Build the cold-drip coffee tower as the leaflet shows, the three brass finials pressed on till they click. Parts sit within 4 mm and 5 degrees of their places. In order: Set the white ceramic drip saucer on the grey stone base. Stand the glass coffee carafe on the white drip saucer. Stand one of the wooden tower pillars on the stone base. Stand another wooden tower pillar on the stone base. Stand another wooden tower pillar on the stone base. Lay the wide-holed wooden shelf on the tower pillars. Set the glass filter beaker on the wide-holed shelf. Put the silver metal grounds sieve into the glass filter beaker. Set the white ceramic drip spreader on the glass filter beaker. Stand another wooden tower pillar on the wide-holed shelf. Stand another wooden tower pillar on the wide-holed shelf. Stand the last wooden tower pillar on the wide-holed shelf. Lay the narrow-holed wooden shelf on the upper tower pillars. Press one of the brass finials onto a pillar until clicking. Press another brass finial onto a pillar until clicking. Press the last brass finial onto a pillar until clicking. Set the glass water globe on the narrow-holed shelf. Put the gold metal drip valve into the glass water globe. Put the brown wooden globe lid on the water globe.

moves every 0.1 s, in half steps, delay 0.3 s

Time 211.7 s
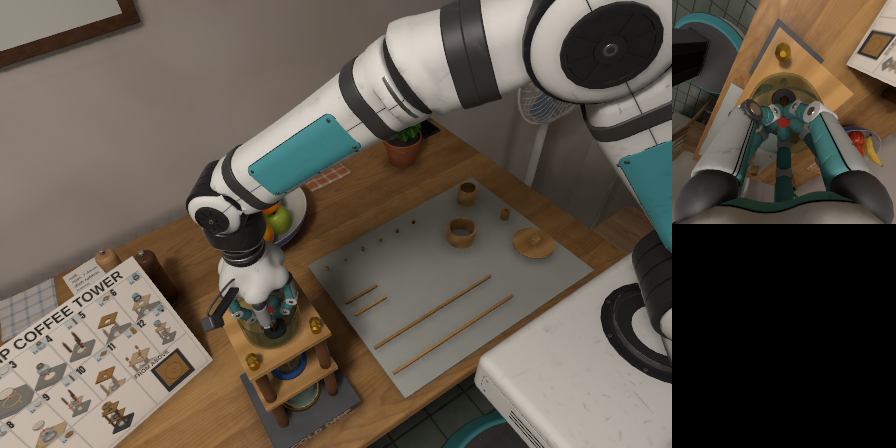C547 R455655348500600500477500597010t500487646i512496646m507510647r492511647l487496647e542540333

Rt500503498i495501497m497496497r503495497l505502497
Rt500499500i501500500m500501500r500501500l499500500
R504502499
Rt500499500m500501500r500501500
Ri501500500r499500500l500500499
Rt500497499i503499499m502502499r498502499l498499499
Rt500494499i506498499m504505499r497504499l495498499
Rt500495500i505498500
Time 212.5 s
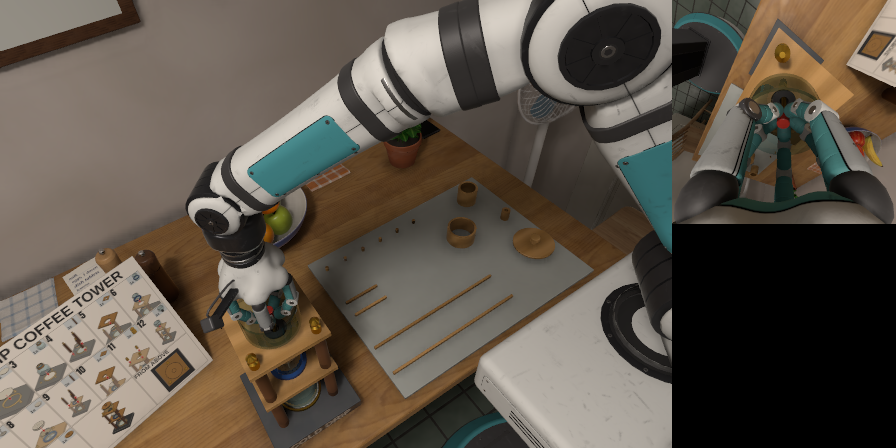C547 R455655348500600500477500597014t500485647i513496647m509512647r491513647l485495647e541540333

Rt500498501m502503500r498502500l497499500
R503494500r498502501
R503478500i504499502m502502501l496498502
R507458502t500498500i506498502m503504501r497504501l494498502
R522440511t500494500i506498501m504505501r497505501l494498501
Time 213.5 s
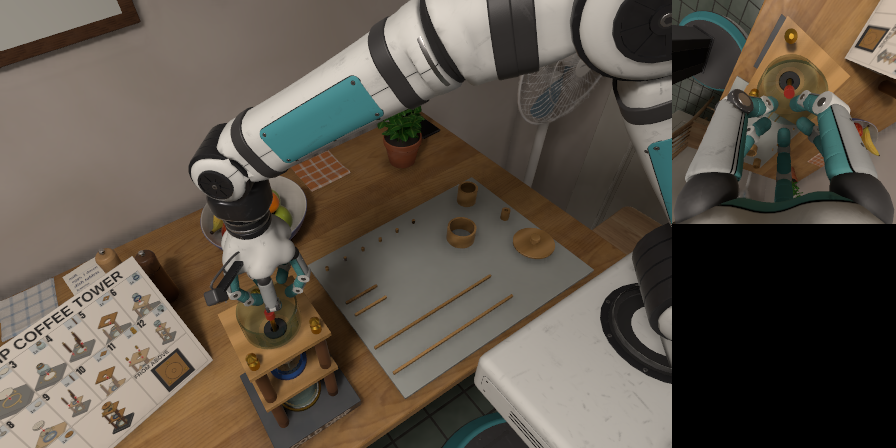C547 R460643352500600500477500597036t500474647i525492647m515521647r485521647l475492647e549536333

R588538552
R587544551
R587546551
R587546551
R585546552
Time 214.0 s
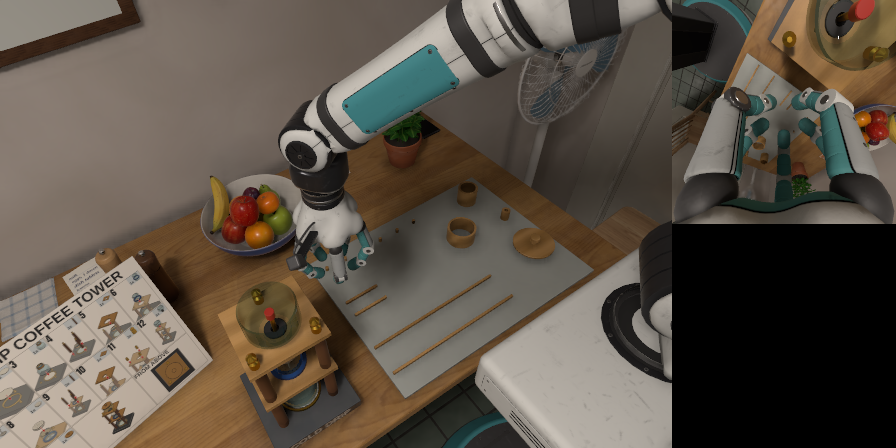C547 R486651368500600500477500597040t500472647i527492647m516523647r483523647l473491647e564530336

R585546552
R585546552
R585546552
R585548552
R587548551
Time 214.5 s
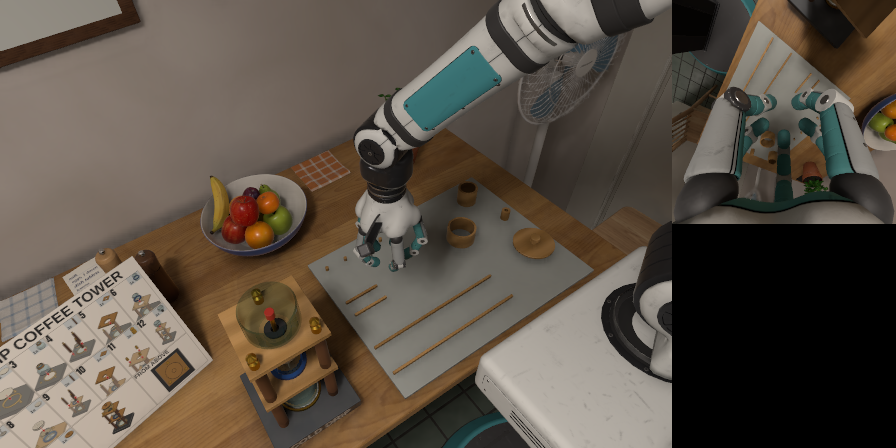C547 R509664382500600499477501597040t500472647i527492647m516523647r483523647l473491647e568529340

R587546551
R585546552
R585548552
R585548552
R585546552
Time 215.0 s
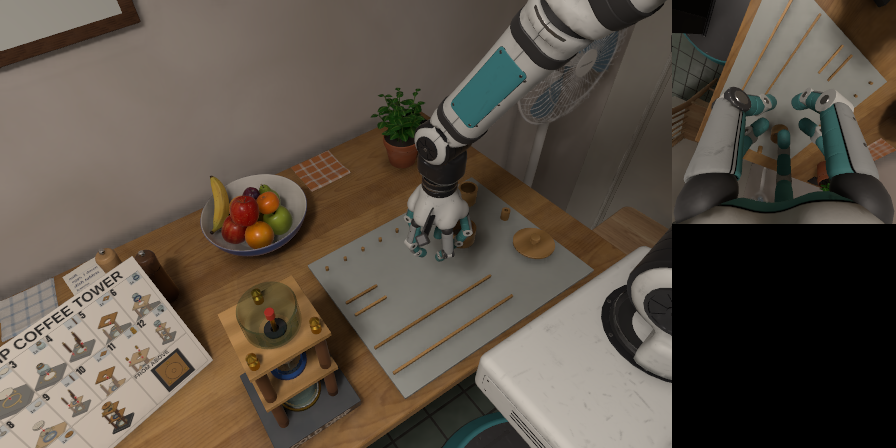C547 R530676395500600499477501597040t500472647i527492647m516523647r483523647l473491647e569531348

R585546552
R585546552
R585546552
R585548552
R587548554
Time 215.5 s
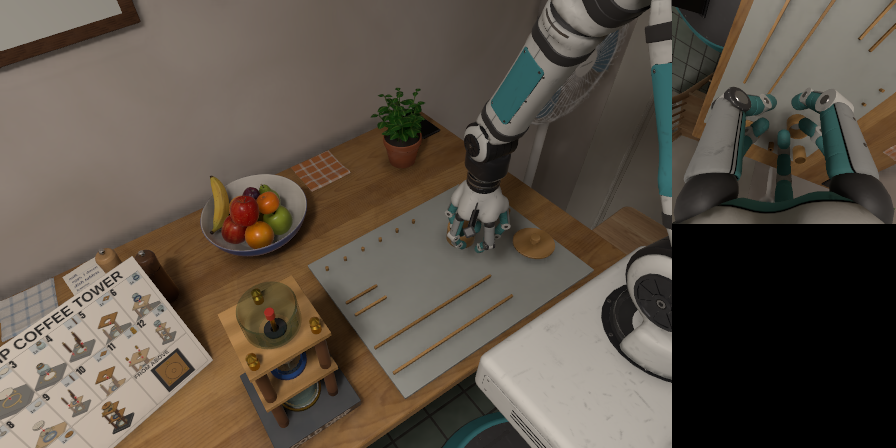C547 R552689409500600499477501597040t500472647i527492647m516523647r483523647l473491647e571536363

R585548552
R585546552
R585546552
R585548552
R581550550
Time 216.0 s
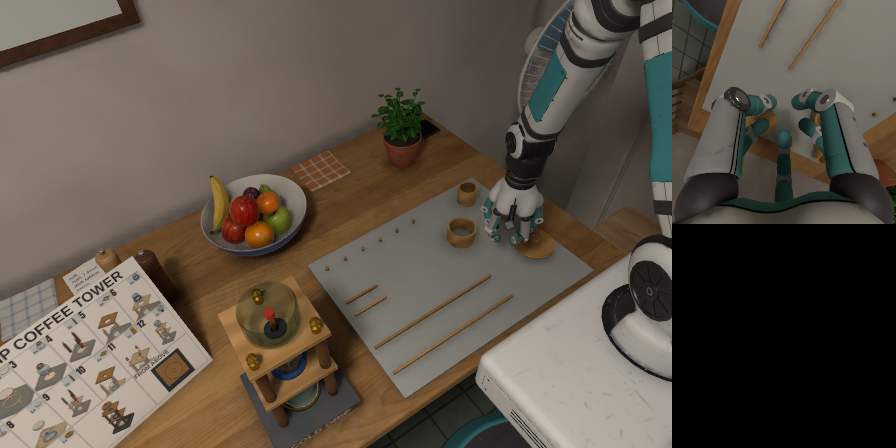C547 R577703425500600499477501597040t500472647i527492647m516523647r483523647l473491647e583548384

R573552547
R552550533
R529544517
R512524506
hold
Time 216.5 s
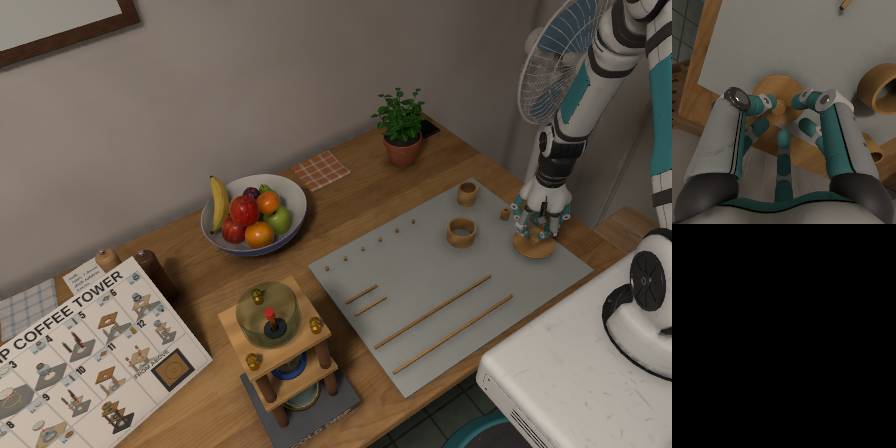C547 R596716437500600499477501597040t500472647i527492647m516523647r483523647l473491647e593559394

hold
hold
hold
hold
R499500498
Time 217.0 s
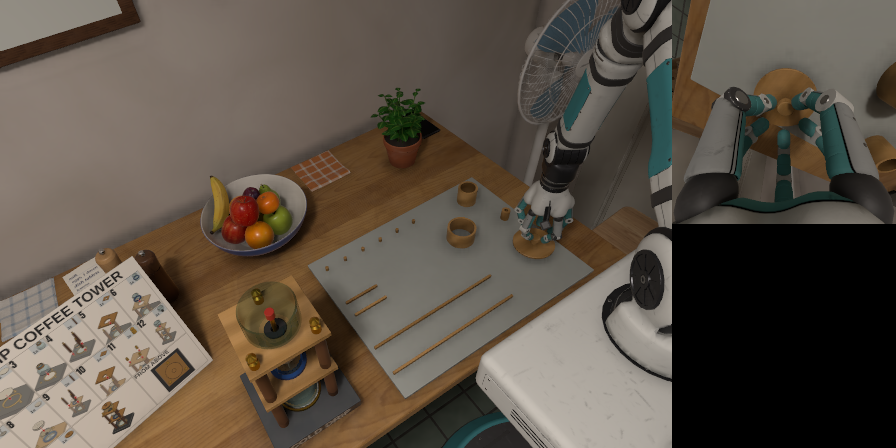C547 R599721438500600500477500597040t500472647i527492647m516523647r483523647l473491647e595565398

R496500498
hold
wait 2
R500512497
R500526497
R502530499
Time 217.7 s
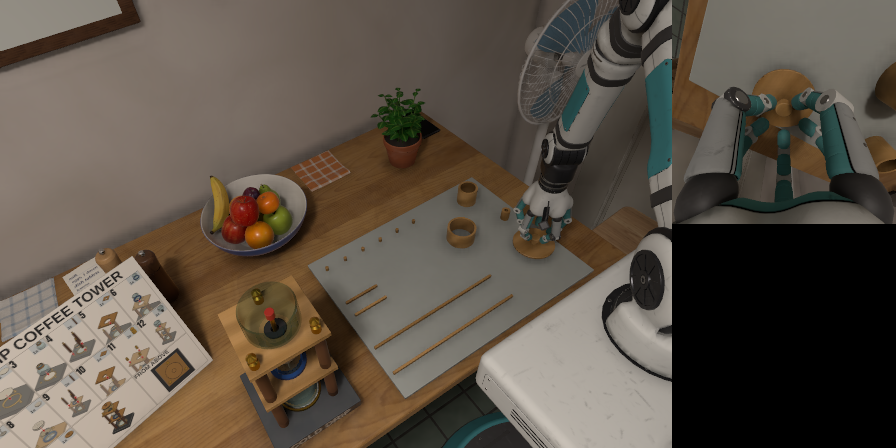C547 R598721438500600500477500597040t500472647i527492647m516523647r483523647l473491647e595565398

R502524499
R502512499
hold
R499498498
Rt500502500i498500500m499499500r501499500l502501500
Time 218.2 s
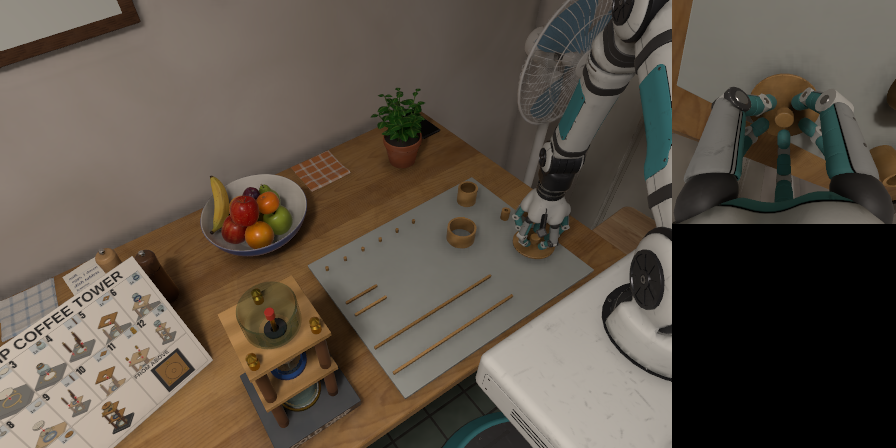C547 R598727438500600500477500597040t500472647i527492647m516523647r483523647l473491647e595569401

Rt500506500i494502500m497496500r503496500l506502500
Rt500509500i491503500m495493500r505493500l509503500
Rt500510500i489503500m494491500r506491500l511503500
Rt500511500i489503500m493491500r507491500l511504500
Rt500506500i494502499l506502499
Rt500503498i494502497m497496497r503496497l506502497
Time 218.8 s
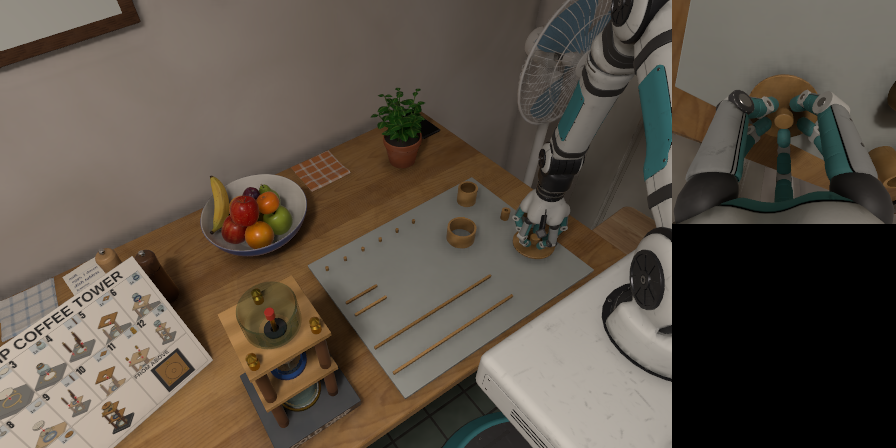C547 R598727438500600500477500597031t500477647i522493647m514519647r486520647l478493647e595570401

Rt500509494i486505491m492489491r508489491l514504491
Rt500515490i478507485m487482485r513482485l522507485
Rt500516490i477508484m486481485r514481485l523508484
hold
hold
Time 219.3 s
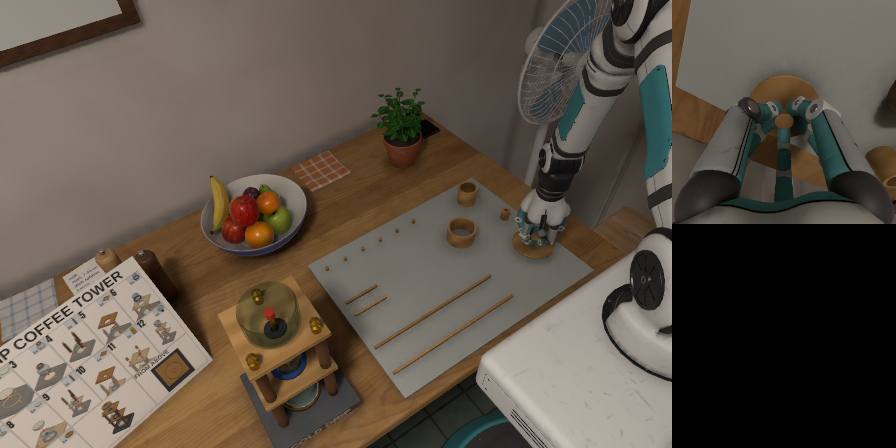C547 R598727438500600500477500597019t500483647i516495648m511515647r489515647l484495648e595570401

R495478494i478507485l522507485
R486458488
R463444476
R443440464
R430440454
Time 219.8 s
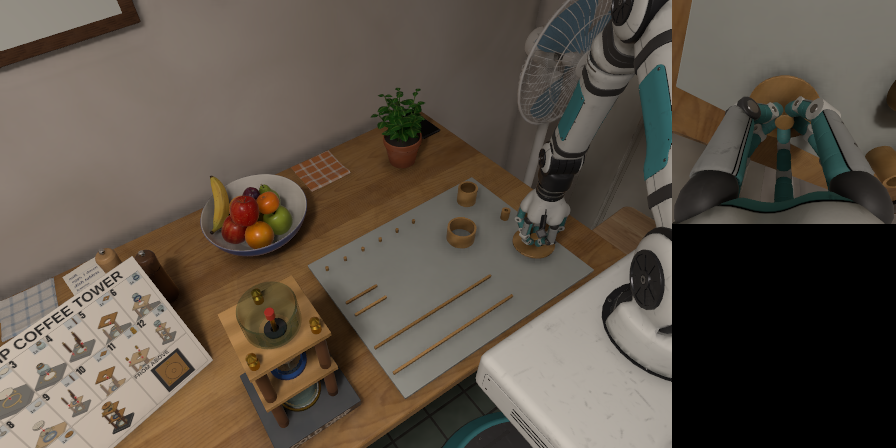C547 R598726438500600500477500597018t500484646i515495647m510514647r489514647l484495647e595568401

R424442450
R423442449
R423442449
R422444450
R422444450
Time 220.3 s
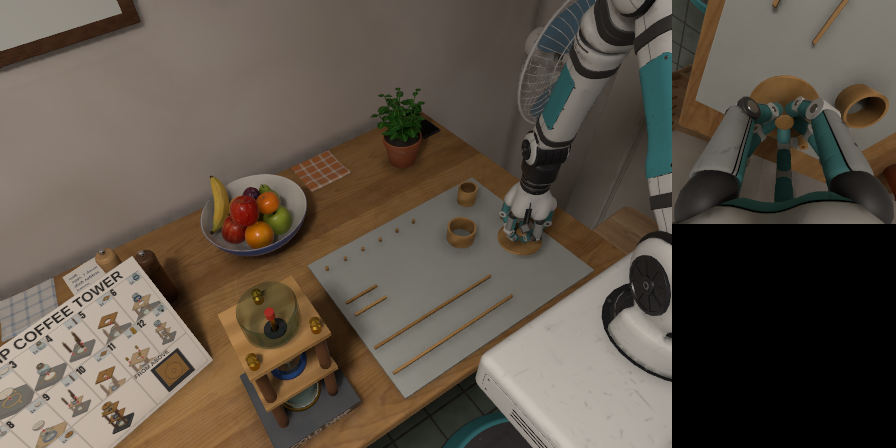C547 R582711428500600500477500597018t500484646i515495647m510514647r489514647l484495647e585554390

R424444450
R424442450
R424442450
R423442452
R423444452
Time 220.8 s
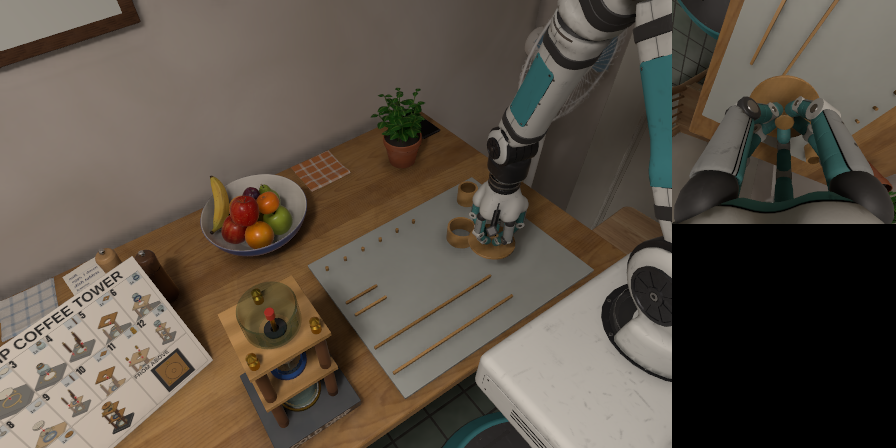C547 R561696415501600500477500597018t500484646i515495647m510514647r489514647l484495647e574541373

R423444452
R424442450
R423442452
R423442452
R423442452
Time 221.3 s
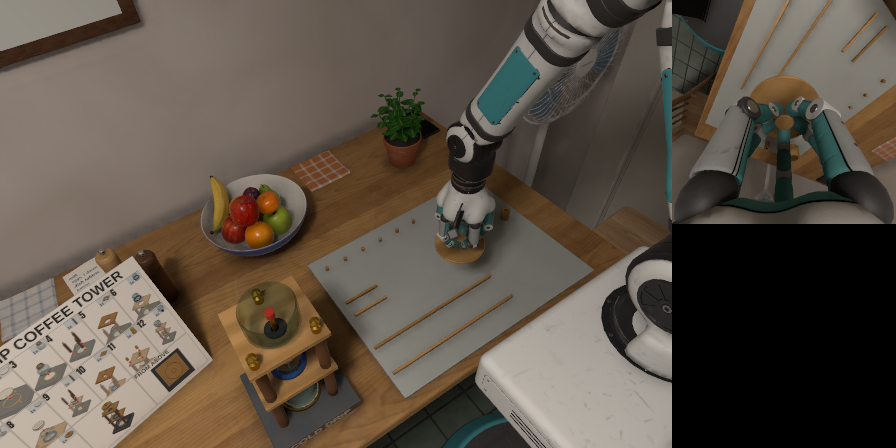C547 R540680402501600501477500597018t500484646i515495647m510514647r489514647l484495647e570533354

R423442452
R423442452
R423442452
R424442453
R424442453i479508485r514482485
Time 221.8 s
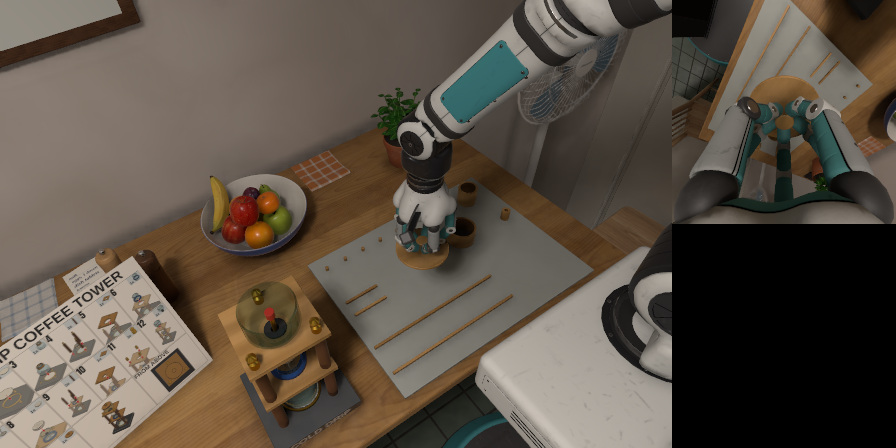C547 R519665388501600501477500597018t500484646i515495647m510514647r489514647l484495647e571529341

R423442452
R423444452
R423444452
R422448450
R420456448
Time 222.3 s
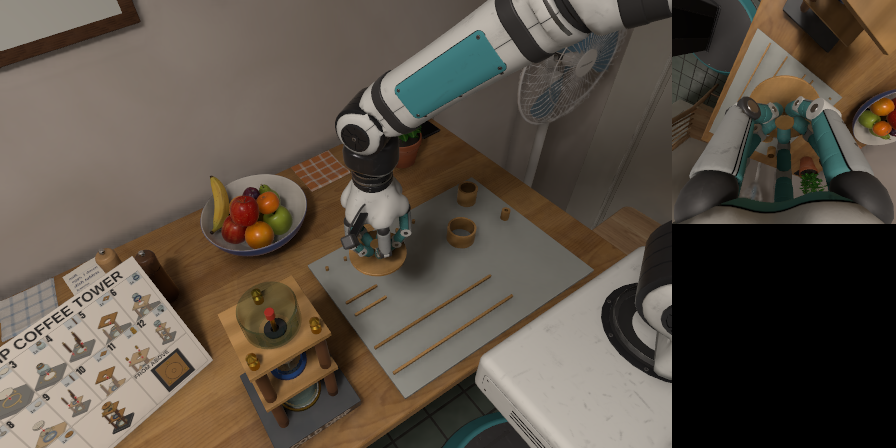C547 R498650375501600501477500597018t500484646i516495647m510514647r490514646l485495647e570528335

R416472447
R412490445
R412500445
R419502447
R435500457
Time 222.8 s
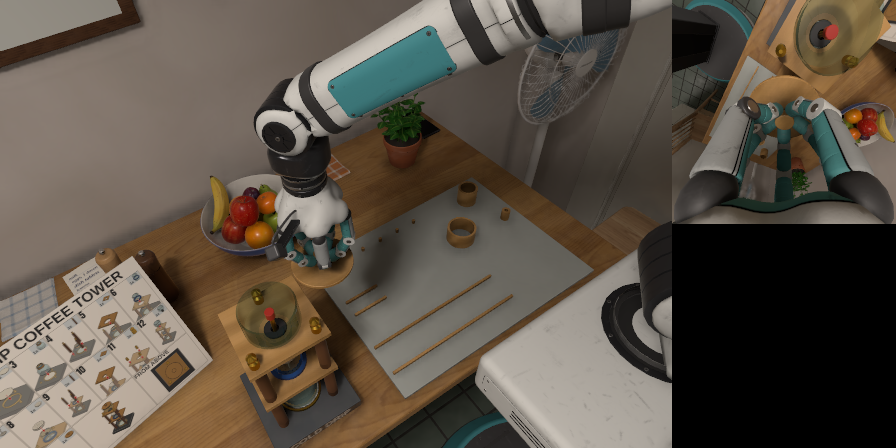C547 R473638359501600500477500597018t500484646i516495647m510514647r490514646l485495647e559531333

R455500469
R479498483
hold
hold
R503498500
